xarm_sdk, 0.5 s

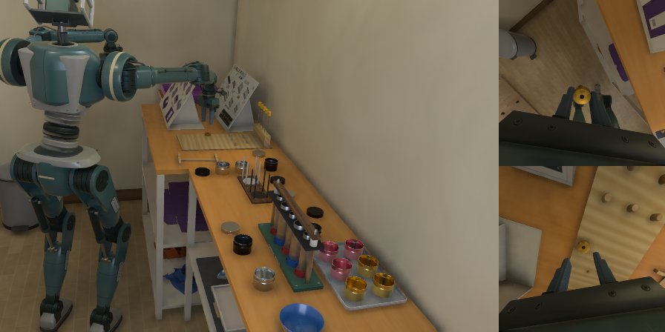R 559 -418 88, -1 -1 -100, -54 -84 1, 42. L 532 65 234, 0 1 -100, -30 -95 -1, 29. Base. Camera -1502 -943 830, 90 13 -41, 18 -98 9
right.set_servo_cartesian([558.6, -418.2, 88.0, 179.2, 0.0, -32.5])
right.set_gripper_position(323)
left.set_servo_cartesian([531.6, 65.1, 233.8, -179.5, 0.1, -17.5])
left.set_gripper_position(223)
base.move(0.0, 0.0, 0.0)

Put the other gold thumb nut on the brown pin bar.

right.set_servo_cartesian([557.3, -421.3, 45.9, 179.3, -0.2, -32.5])
left.set_servo_cartesian([531.6, 65.1, 233.9, -179.5, 0.2, -17.5])
left.set_gripper_position(0)
base.move(-0.2, -0.1, 0.0)
